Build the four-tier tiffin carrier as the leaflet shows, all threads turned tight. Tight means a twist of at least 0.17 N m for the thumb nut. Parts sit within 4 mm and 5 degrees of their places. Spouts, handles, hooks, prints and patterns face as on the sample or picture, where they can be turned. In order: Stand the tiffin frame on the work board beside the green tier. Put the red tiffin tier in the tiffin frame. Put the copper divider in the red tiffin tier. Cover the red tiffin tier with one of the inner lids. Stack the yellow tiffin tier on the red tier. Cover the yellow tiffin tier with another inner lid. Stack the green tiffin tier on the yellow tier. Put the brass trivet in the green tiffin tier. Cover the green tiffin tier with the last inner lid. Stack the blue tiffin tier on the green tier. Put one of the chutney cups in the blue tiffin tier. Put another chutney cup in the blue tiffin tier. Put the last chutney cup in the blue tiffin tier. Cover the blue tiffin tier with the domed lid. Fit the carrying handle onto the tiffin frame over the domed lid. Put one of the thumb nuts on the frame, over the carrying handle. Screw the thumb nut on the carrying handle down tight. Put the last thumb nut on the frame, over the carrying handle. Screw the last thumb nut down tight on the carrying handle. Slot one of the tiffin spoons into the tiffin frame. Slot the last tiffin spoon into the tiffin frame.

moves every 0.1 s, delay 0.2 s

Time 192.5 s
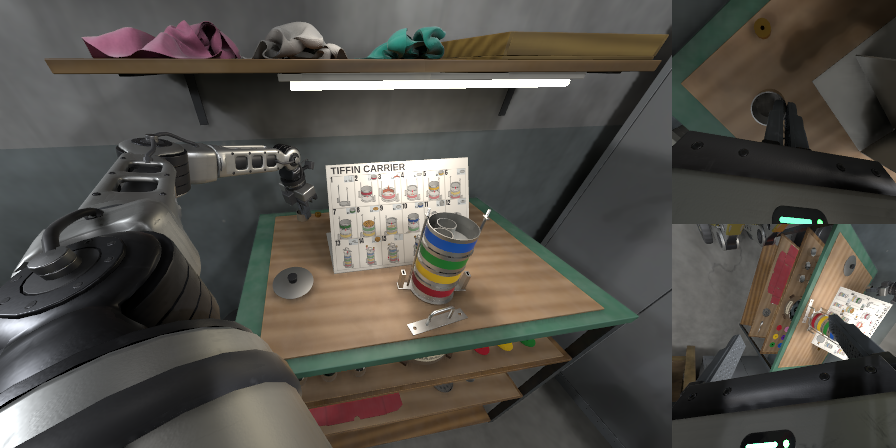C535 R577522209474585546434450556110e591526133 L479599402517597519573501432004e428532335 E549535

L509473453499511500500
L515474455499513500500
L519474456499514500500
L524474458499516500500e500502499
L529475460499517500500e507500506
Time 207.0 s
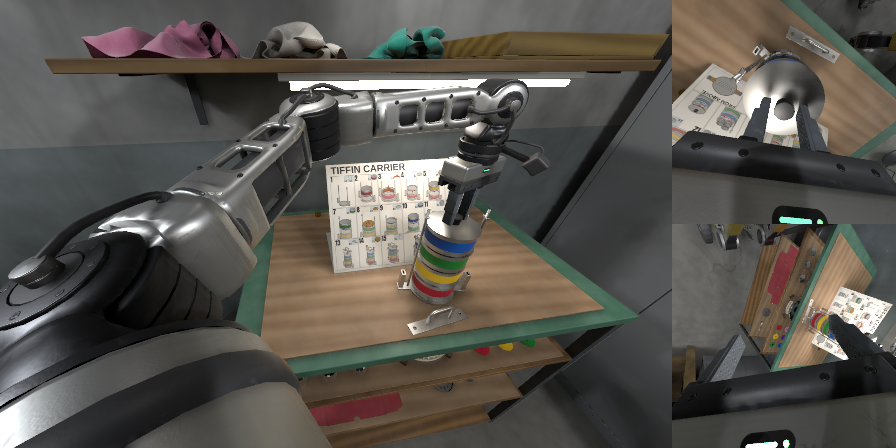C535 R577522209475585546434450556110e591526133 L564565346500600498411500453034e493517339 E549535

L501486491502501500500e501488497
L502490482504503502540
L504495469506505503540
L505500460509507504540
L502511460510507504512
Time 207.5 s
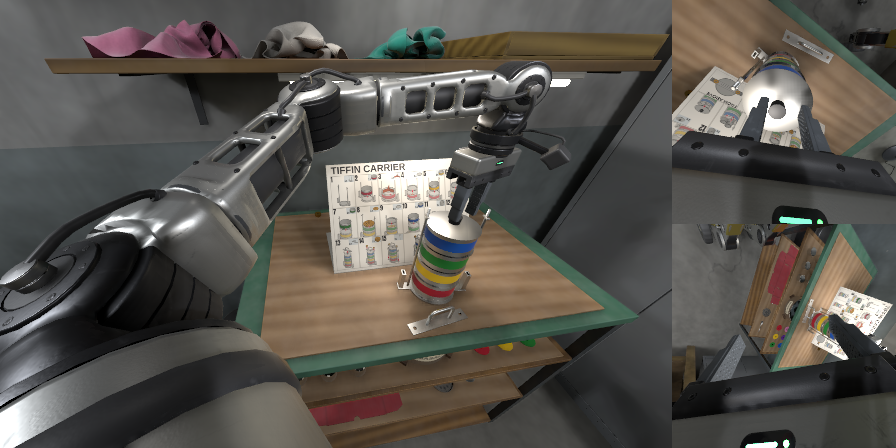C535 R577522209474585546434450556110e591526133 L565559340499600502410500456055e494513338 E549535

L499522465509507504500
L496534475507506503500
L494542485505505502500
L492546495503503501500
L491546500502502500500
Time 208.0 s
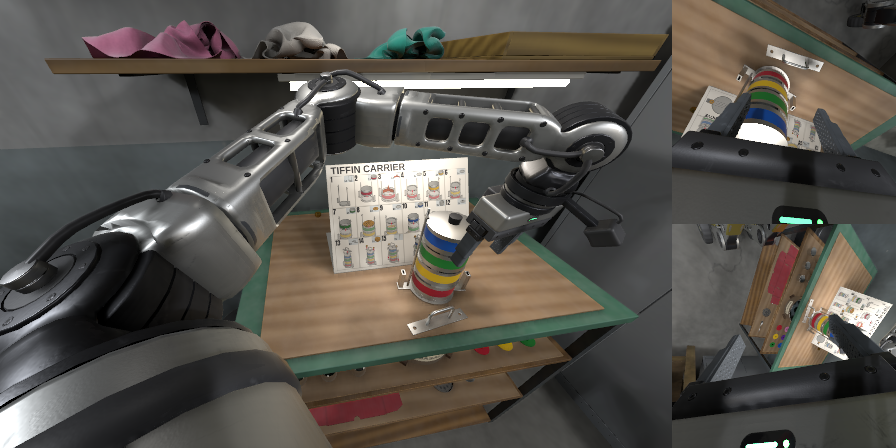C535 R577522209474585546434450556110e591526133 L565571322494598519405500468082e500513335 E549535

L492542502501502500500
L493535502
L495524501501501500500
L497514500
L499506500
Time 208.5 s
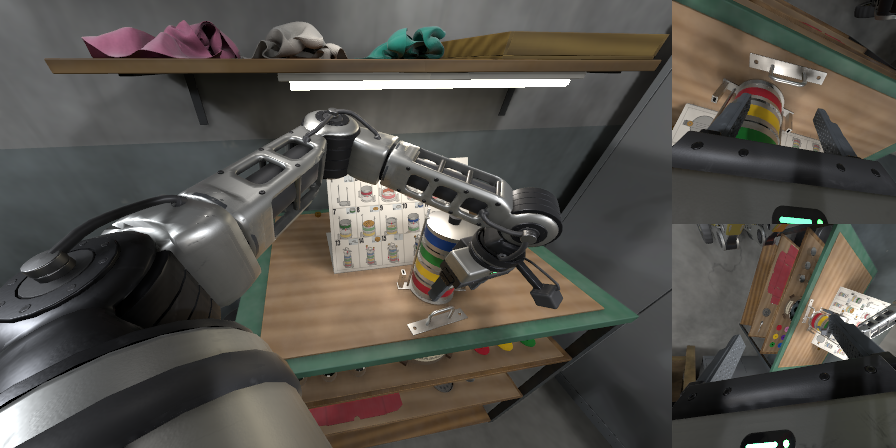C535 R577522209475585546434450556110e591526133 L560593322494597523404500471082e499523337 E549535

hold
hold
hold
L500509501500500501500
L501520501
L501531500e508512497
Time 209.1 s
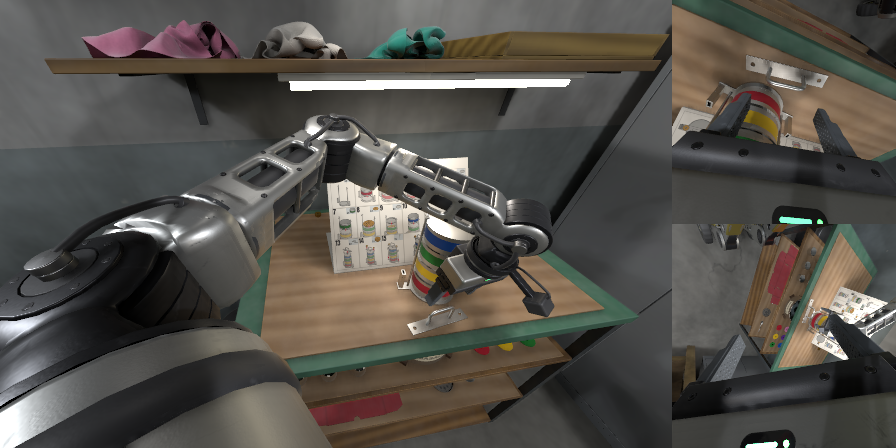C535 R577522209475585546434450556110e591526133 L560596322494597523404501472082e499525338 E549535

L500536499500501500500
L500529500500501500500
L500518500
L501508500
hold
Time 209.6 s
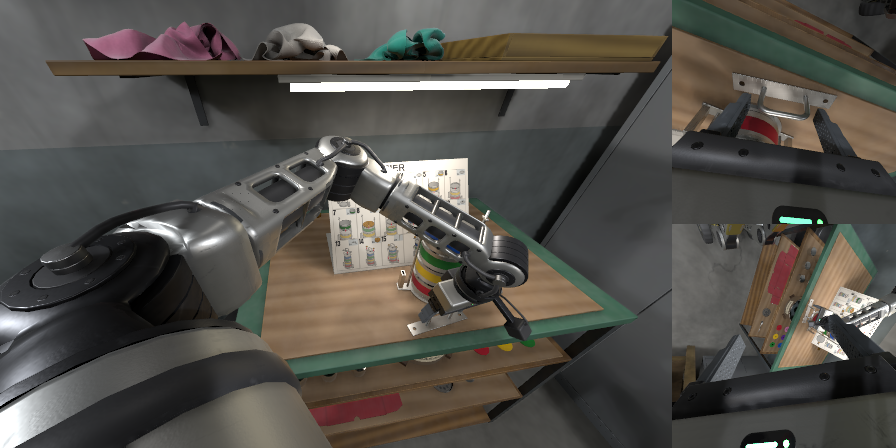C535 R577522209475585546434450556110e590527133 L560612322493597523404500473082e502533336 E549535

hold
L500500500500500500460
L500500500500500500460
L500500500500500500460
L500500500500500500490
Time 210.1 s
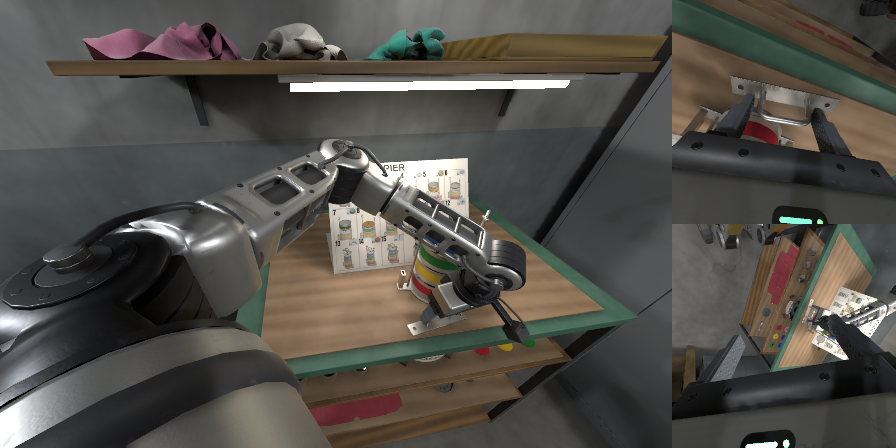C535 R577522209475585546434450556110e590527133 L560614322493597523404500473064e503534336 E549535

L500498500500500500490
L500491500500500500490
L500480500
L499465500
L500453500
L500448500
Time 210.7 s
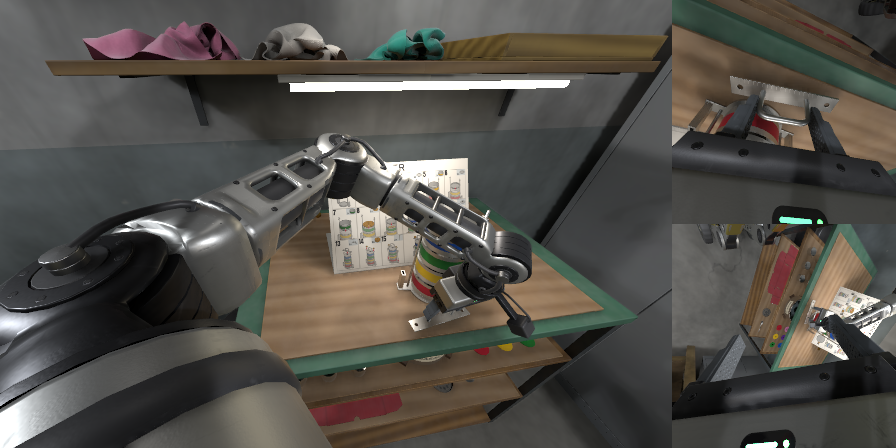C535 R577522209474585546434450556110e590527133 L560608322493597523404500473064e502532337 E549535

L500446500
L500446500
L500446500
L500447500
L500448501
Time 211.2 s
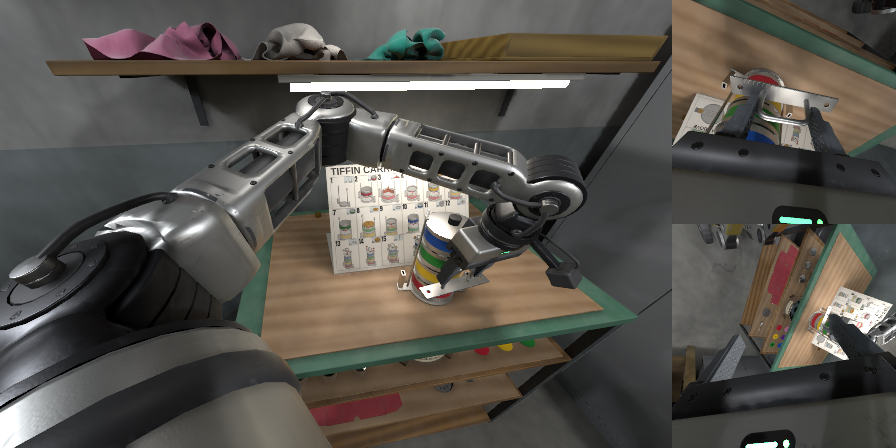C535 R577522209474585546434450556110e590527133 L560578322493597523404500473064e498518337 E549535

L501451505500502500500e497475492
L503456513500505500500e496479493
L505469527500510500500
L507483539500514500500
L507494543500515500500
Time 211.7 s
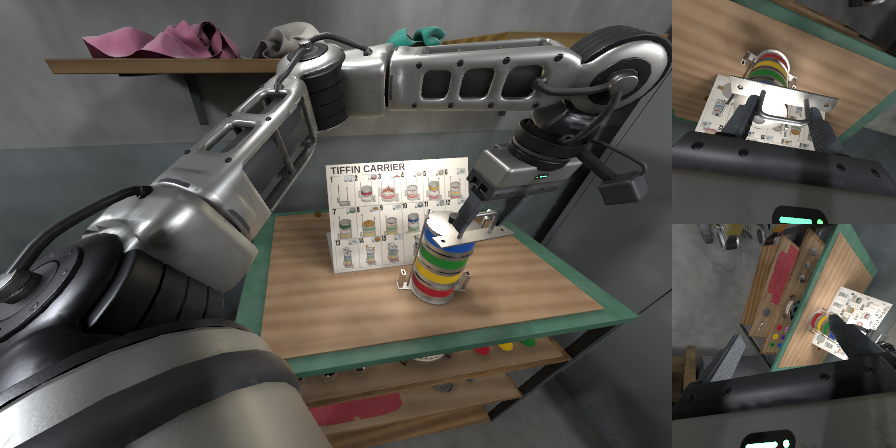C535 R577522209474585546434450556110e591526133 L561551326495597523402500478064e496505334 E549535

L507499539501514500500
L505500528501510500500
L503500517501506500500
L501500508501503500500
hold
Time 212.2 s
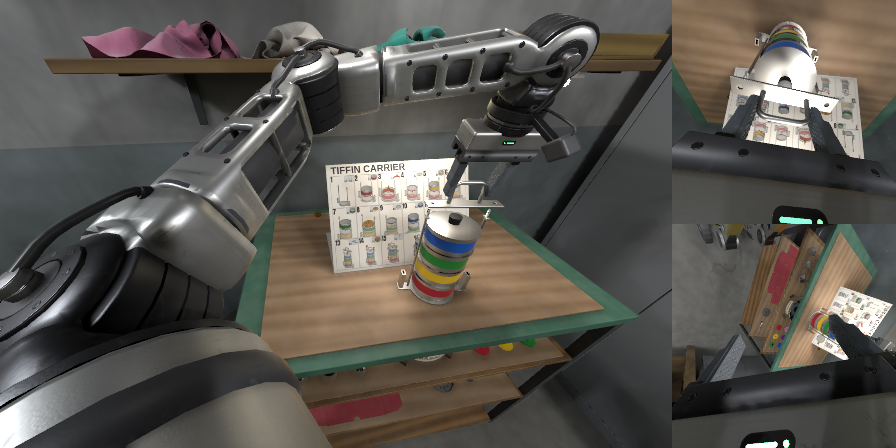C535 R577522209475585546434450556110e591526133 L565548345500597524400500502064e493506336 E549535

hold
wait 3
L500502499
L500504499499500500500
L500505500
L501505500
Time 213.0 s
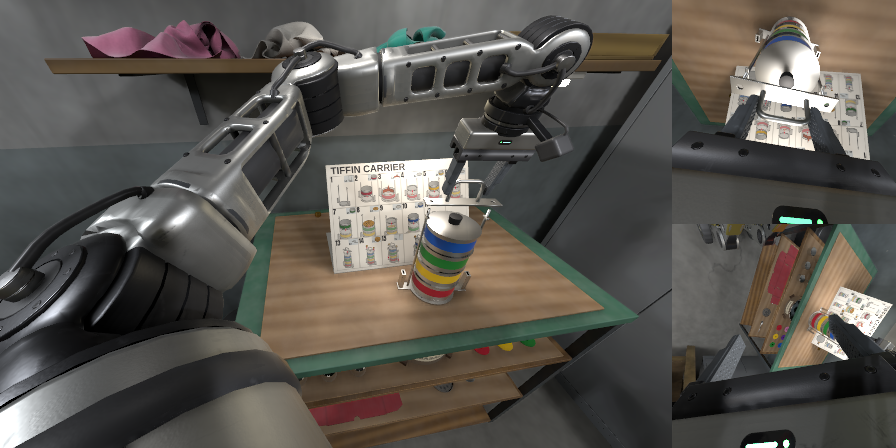C535 R577522209475585546434450556110e591526133 L565549347500597525400499503064e493507336 E549535

L501506500500501500500
L500506499
L500505500
L500505500
L500505500
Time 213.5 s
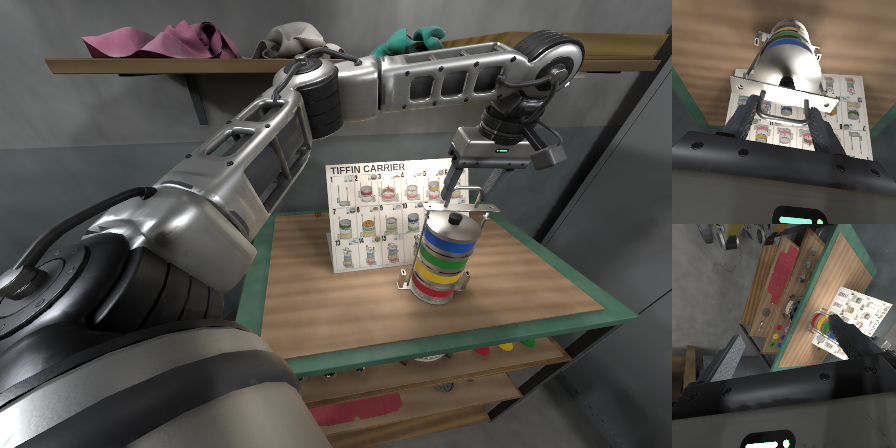C535 R577522209474585546434450556110e591526133 L565552346500597524400499504064e493508337 E549535

L500505500
L500505500
L500506500
L500505500
L500503500
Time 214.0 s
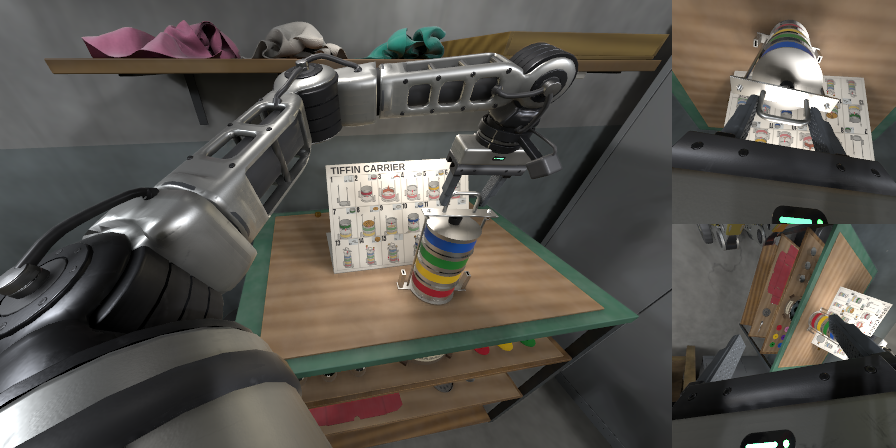C535 R577522209475585546434450556110e591526133 L565555346500597524400499504064e493510337 E549535

hold
hold
L500500500
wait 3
L500500500500500500512
hold
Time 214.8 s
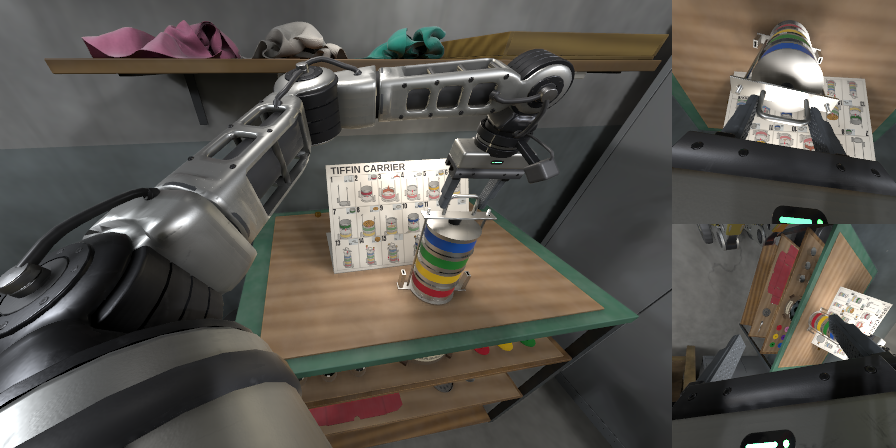C535 R577522209475585546434450556110e591526133 L565556346501597524400500504064e493510337 E549535

hold
hold
L500497500
L500490500
L500482500
L499478500499498500500
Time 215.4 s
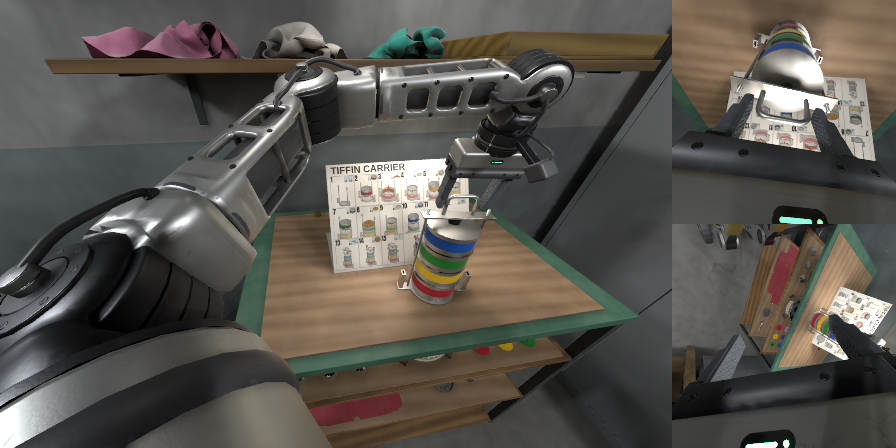C535 R577522209475585546434450556110e591526133 L565556347501597524400500504076e493510337 E549535

L498479500498495500500
L497487501497491500500
L496494502496486500464
L494498502496483499500
L494499502496483498500
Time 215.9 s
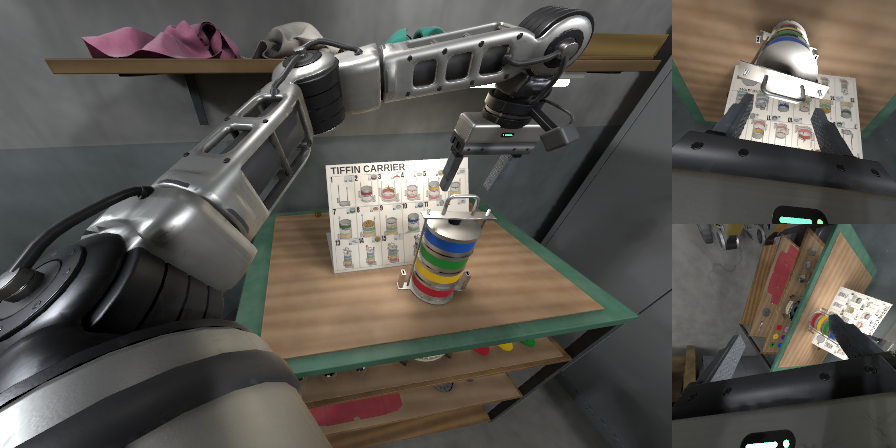C535 R577522209475585546434450556110e591526133 L564546347499598521400500496076e494506336 E549535

L493500502495483498500
L492500502495482498500
L491501502495482498500
L490502502495482497500
L488503503496482497500
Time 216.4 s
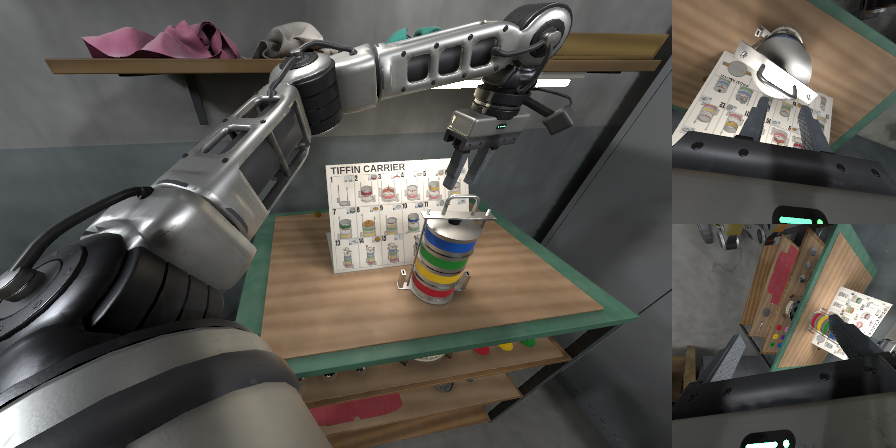C535 R577522209475585546434450556110e591526133 L561545348496599511407501464040e492507336 E549535

L487503503496483497500
L485505502496483497500
L482506502496482497500
L478508502497482496500
L474511503497482496500
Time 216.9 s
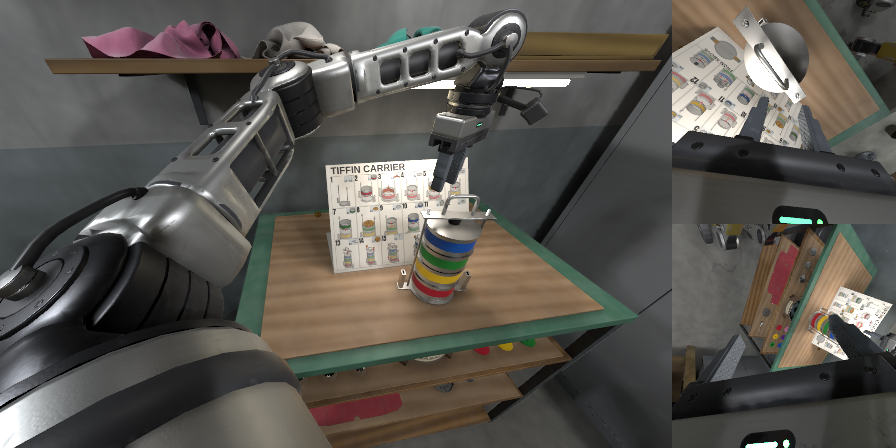C535 R577522209474585546434450556110e591526133 L554547349500600502425501434040e484509340 E549535

L468515503497482496500e460510506
L462518503497482496500e452511503
L457519503497483496500
L455521503497483496500
L455522504498482496500
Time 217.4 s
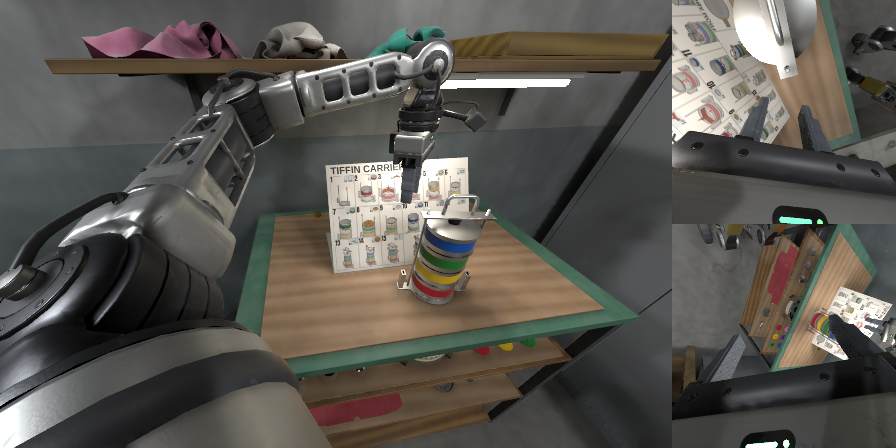C535 R577522209474585546434450556110e591526133 L537554351508600498452502412040e463514343 E549535

L455522504498482496500
L455521504498483495500
L456521505499482495500
L456521505499482496500
L457521506500483496500
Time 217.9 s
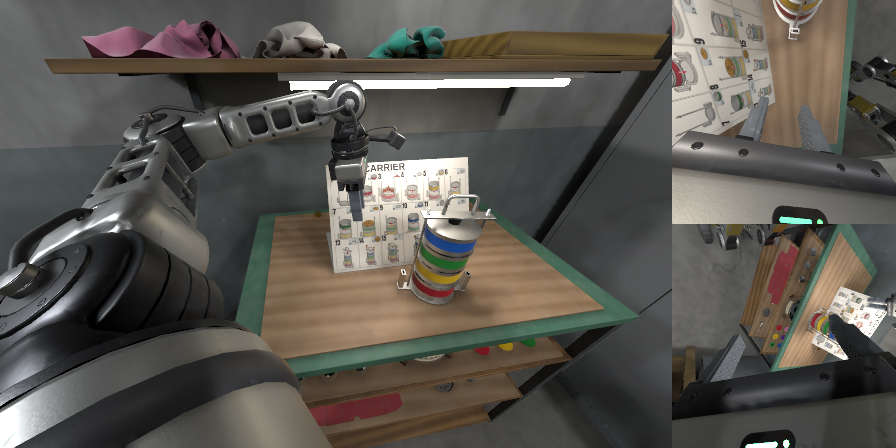C535 R577521209474585546434450556110e591526133 L512566353518598498485501401040e434526338 E549535

L461520510500483496500
L467519516500482496500
L474518523501482495500
L480517530501482495500
L487516537502482496500e499503498
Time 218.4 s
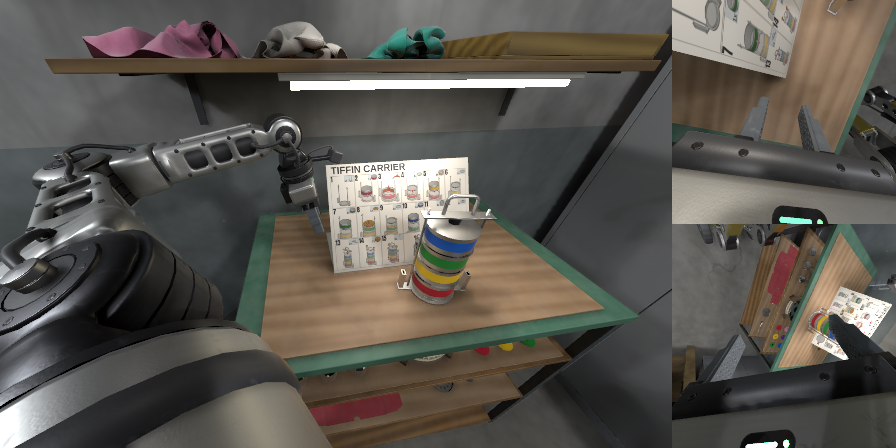C535 R577521209474585546434450556110e591526133 L490577359526596505519500402040e413535323 E549535

L493515543502482496500e506502506
L498513547502482496500
L501513550503482496500
L503513552503482497500
L502513552503482497500
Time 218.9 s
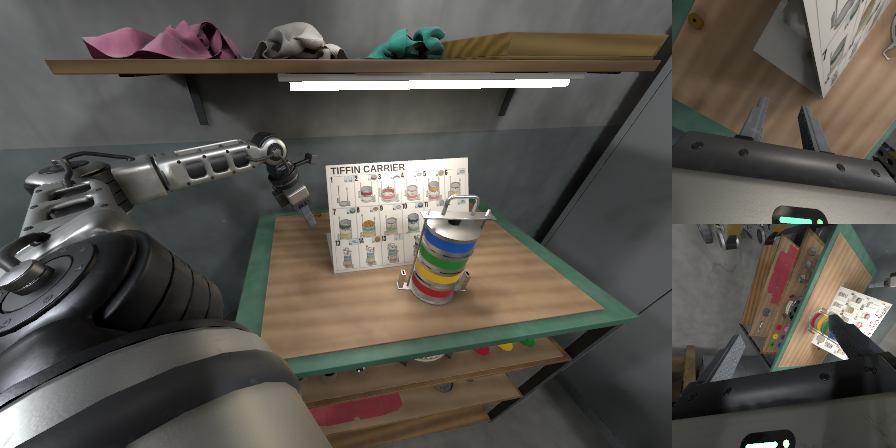C535 R577522209475585546434450556110e591526133 L484587383530593519555499416040e415535325 E549535

L502512552504482497500
L502512552505482497500
L503513552505482497500
L503513550504483497500
L502511546504484498500
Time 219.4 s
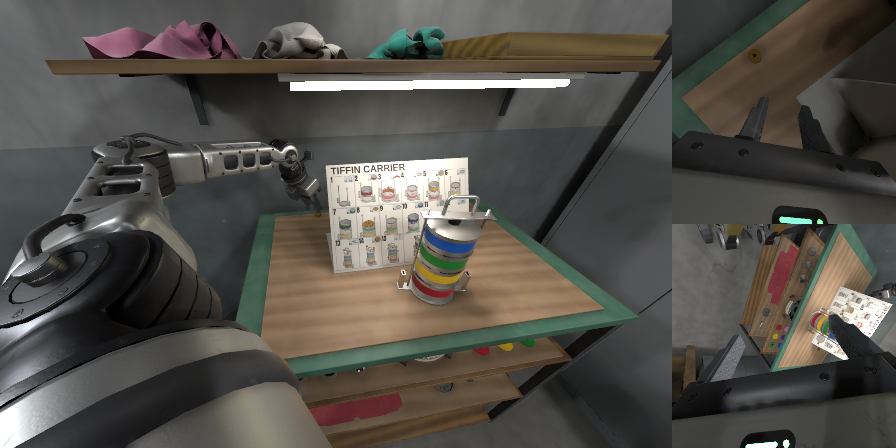C535 R577522209475585546434450556110e591526133 L485594409527590533578500437040e427532334 E549535

L501509539504487498500
L502506527503491499500
L502504515502494499500
L502502506
L501500502
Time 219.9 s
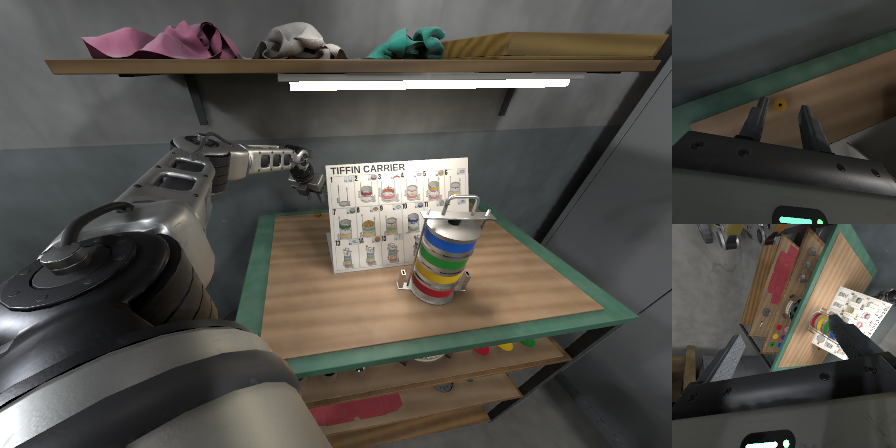C535 R577522209475585546434450556110e591526133 L485599431520587545592500460040e446533343 E549535

hold
hold
hold
L501510499
L501520498500500501500
L500531498499500501500
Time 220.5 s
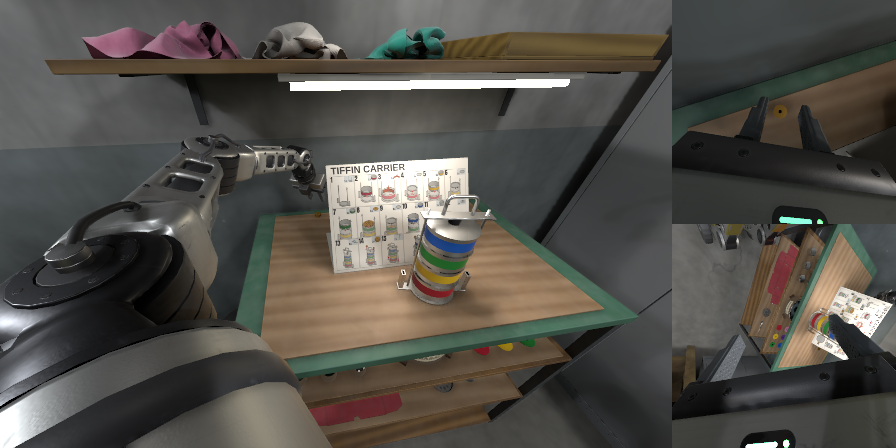C535 R577522209475585546434450556110e591526133 L485600433519586547593500462040e448534343 E549535

L500536499
L500530499
L500518500
L500508500
hold
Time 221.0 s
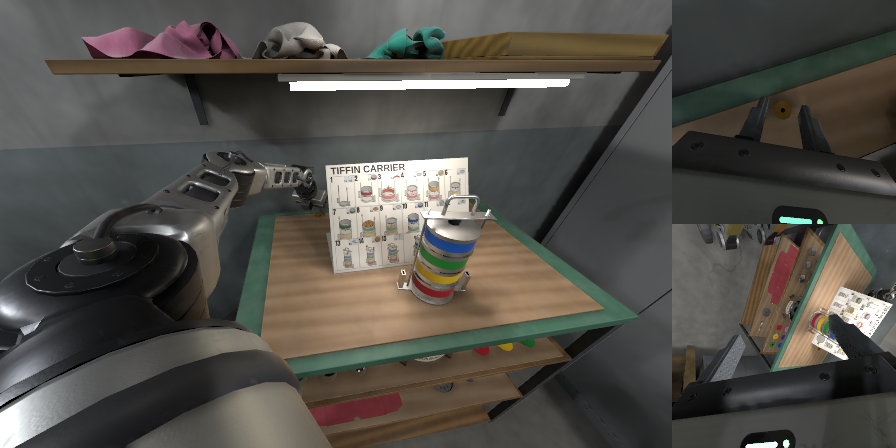C535 R577522209475585546434450556110e591526133 L486615432519587546593500462040e453541344 E549535

hold
L500499500500500500460
hold
L500500500
hold
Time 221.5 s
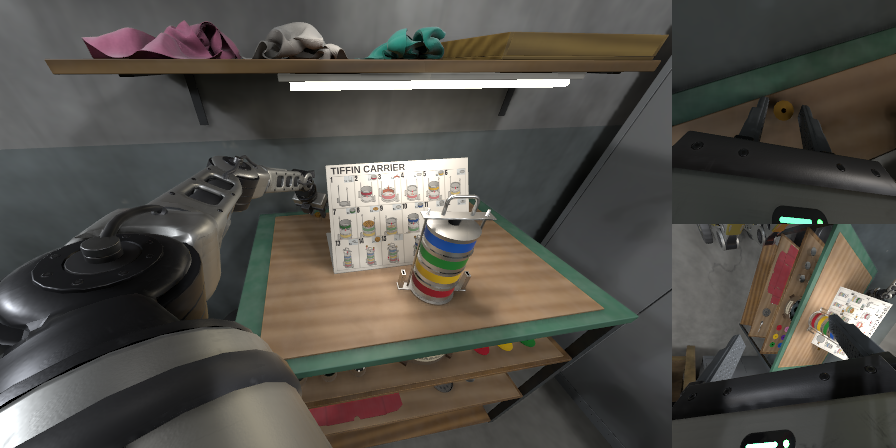C535 R577522209475585546434450556110e591526133 L486617432519587546593500462031e454542344 E549535

L500499500
L500491499
L500483497500501500500
L499478484500505500500
L498476470500510500500
L497474459500513500500
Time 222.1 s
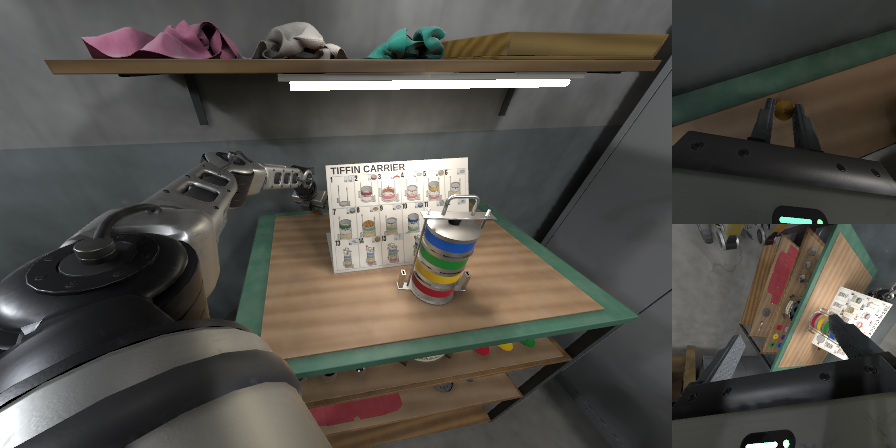C535 R577522209474585546434450556110e591526133 L486613432519587546592500462024e451540344 E549535

L498474453500515500500
L498474451499516500500
L498474451499516500500
L500474451499516500500
L504473451499516500500e472508473
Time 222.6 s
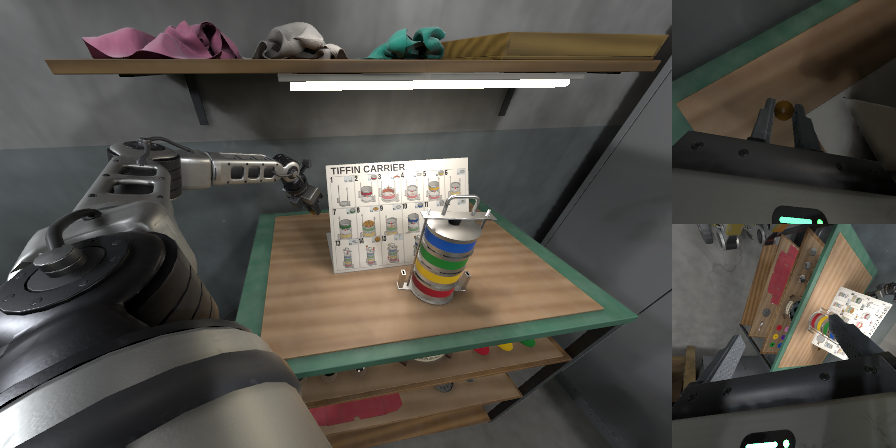C535 R577522209474585546434450556110e591526133 L484599410529587541581501441024e425533333 E549535

L509473451500516500500e478510477
L514474452500516500500
L520474455499515500500
L526475458499514500500
L534475464499513500500
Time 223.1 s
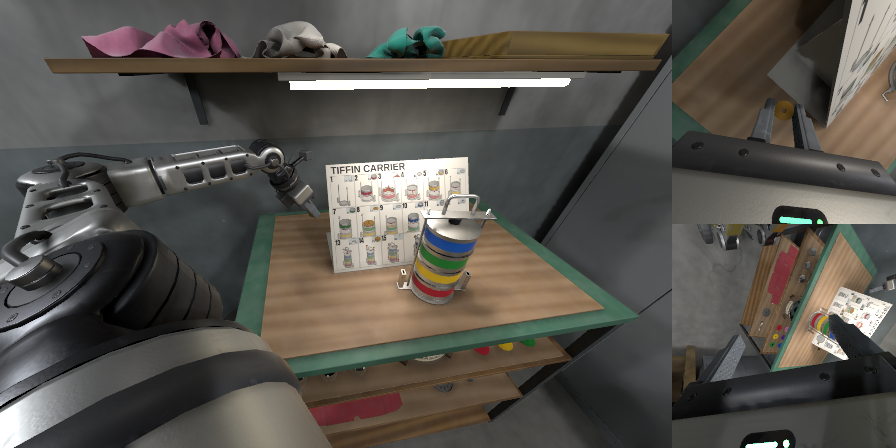C535 R577521209475585546434450556110e591526133 L487584383540586531560501420024e410536320 E549535

L539475470499511500500
L543475477500509500500
L546475484500507499500
L548476490500505499500
L549476495500504500500
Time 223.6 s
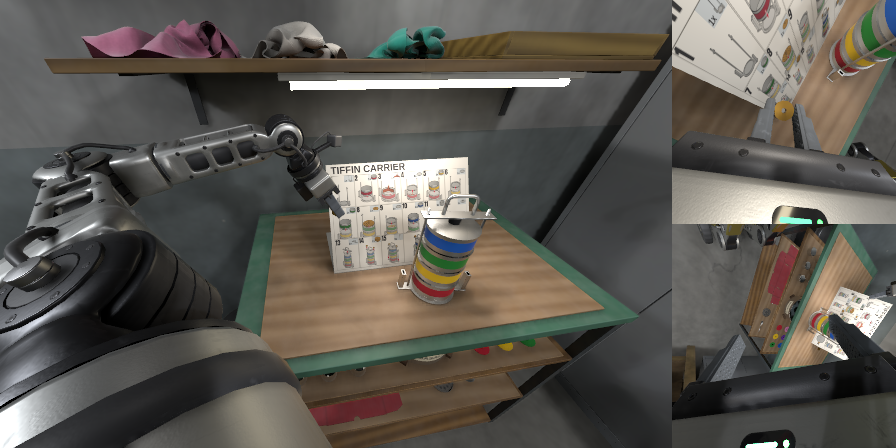C535 R577521209475585546434450556110e591526133 L506570364545587521541501409024e416533325 E549535

L549476497500503500500e542479524
L548477497500503500500
L544479497500503500500
L538482498500502500500
L527487499
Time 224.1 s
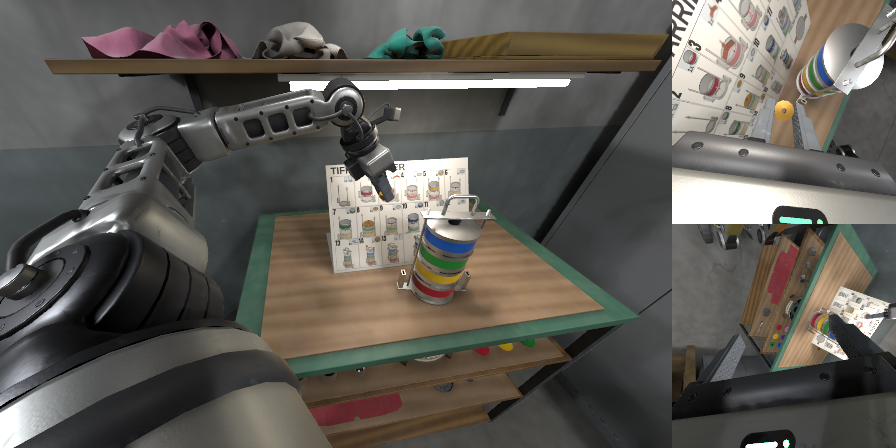C535 R577522209475585546434450556110e591526133 L533557361547587517533500406024e438524339 E549535

L517492499500501499500
L507496499
L502499500
hold
hold
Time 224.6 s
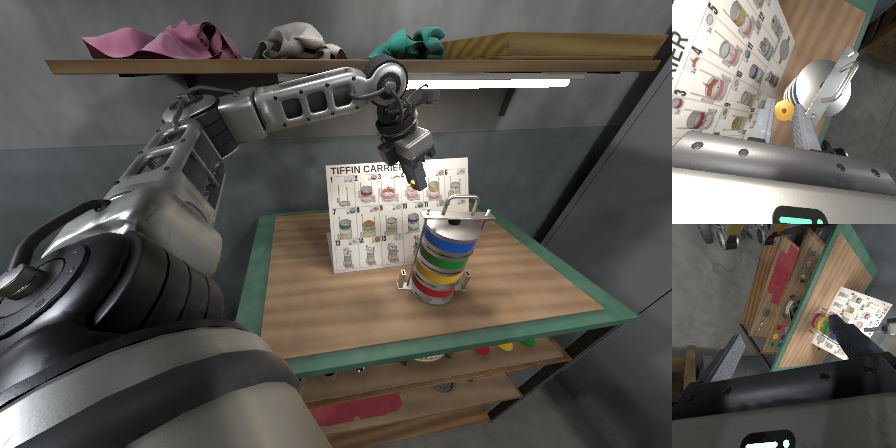C535 R577522209475585546434450556110e591526133 L546551360547587515531500405024e450519343 E549535

L502501492
L505503483
L508504475
L509505472500501499500
L507507479
L503507489
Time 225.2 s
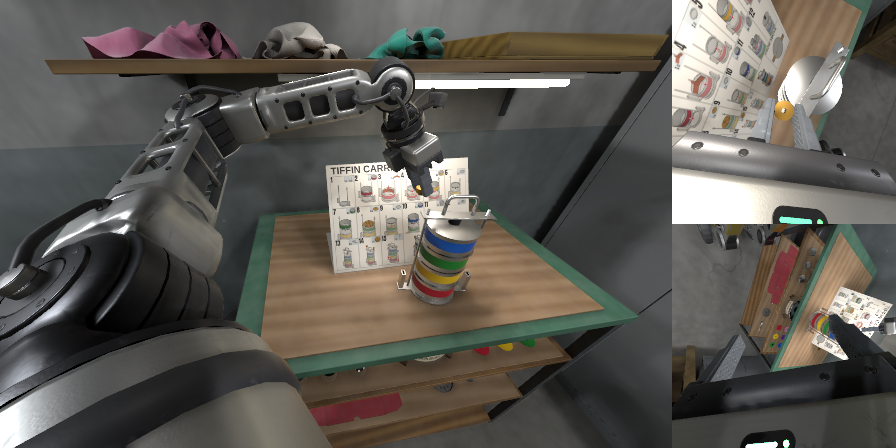C535 R577522209475585546434450556110e591526133 L548552353547587516531500405024e452519343 E549535

L501505496
hold
hold
hold
L500501500
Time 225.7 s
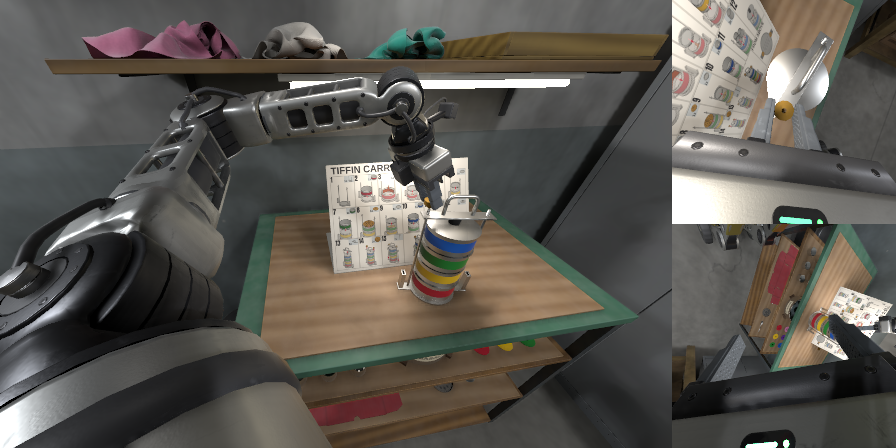C535 R577522209475585546434450556110e591526133 L550555347548586515530500405024e453519343 E549535

L500503500501499500500
L500505500
L500506500
L500506500
L500506500
L500504500
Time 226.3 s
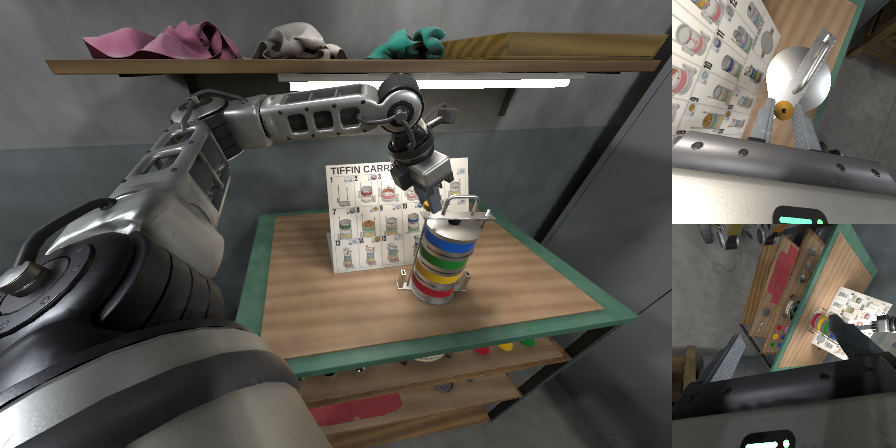C535 R577522209475585546434450556110e591526133 L550557347548586516531501405024e453520343 E549535

hold
hold
L500501501500500500510
L500501501500500500507
hold
L500500500
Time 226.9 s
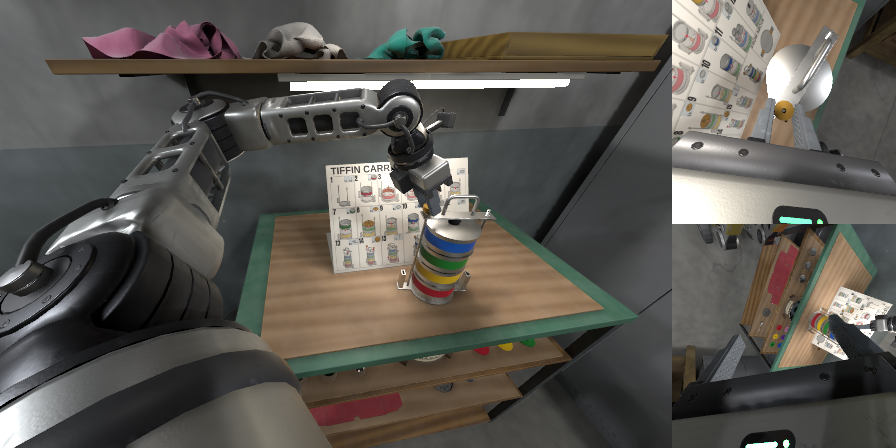C535 R577522209475585546434450556110e591526133 L550558347548586516531500405029e453520343 E549535

L500500499500500501500
L500500500499500503500e505495500
L500500500498500507500e511490500
L500501500496500511500
L500501500495500514500
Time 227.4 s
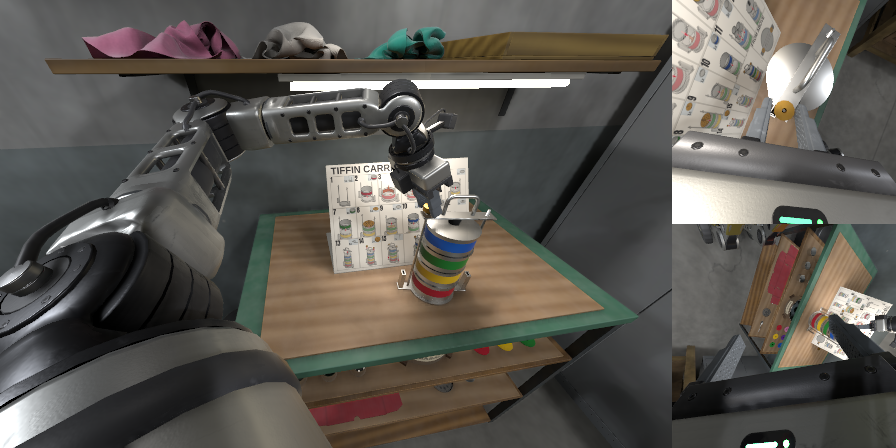C535 R577522209475585546434450556110e591526133 L550559347546587515531500405031e454519343 E549535

L499501500495500515500
L499500499495500515500
L499500499495500515500
L499500500495500515500
L499500500496500513500
